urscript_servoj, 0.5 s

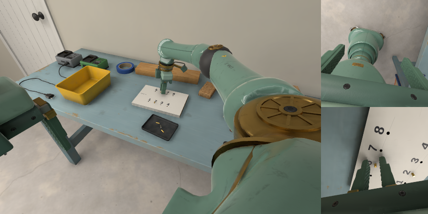R joints 81 61 -88 39 126 -87 -44, 504 -622 32, 7 7 -99, -71 71 0, 20. L joints 129 6 -91 102 -92 104 -118, 346 -45 306, 0 0 -100, 0 -100 0, 110. Torso joints 303. Camera 128 -69 525, 43 -60 -67, -82 -58 0
servoj([1.4174, 1.0647, -1.5291, 0.6734, 2.2007, -1.5190, -0.7719]) # right
rq_move(209) # right
servoj([2.2557, 0.1027, -1.5928, 1.7790, -1.6091, 1.8112, -2.0568]) # left
rq_move(0) # left
set_torso([0.303])

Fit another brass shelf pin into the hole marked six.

servoj([1.5587, 1.1471, -1.5013, 0.7965, 2.1946, -1.7078, -0.6269]) # right
rq_move(128) # right
